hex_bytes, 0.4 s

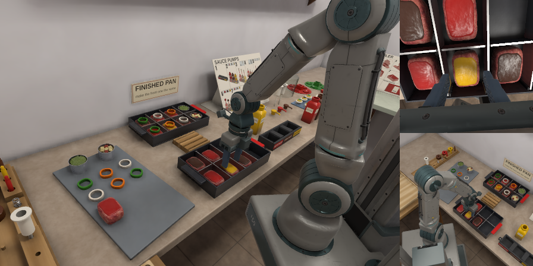R 169 508 656, 0 100 0, 72 0 69, 54. Base. Camera 578, 6 53 85, 99 -12 0

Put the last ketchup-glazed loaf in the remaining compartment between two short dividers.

8C547069C8167F17E765F800800800
